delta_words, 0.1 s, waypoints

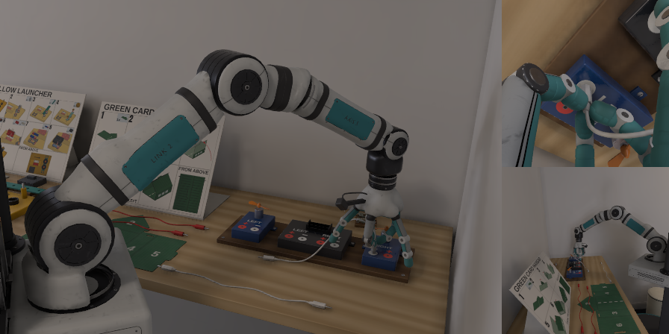R 299 557 1081, 0 100 4, 55 -4 84, 6, tips 0 -10 133, 90 -29 145, 7 9 133, -7 9 132, -89 -29 145. Base. Camera 617, 1 33 94, 100 -3 0

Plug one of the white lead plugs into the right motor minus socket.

R left 3 down 4 away 2 tipaway 0 close 6t500511490i500500500m492489490r507490491l500500499 B500500500
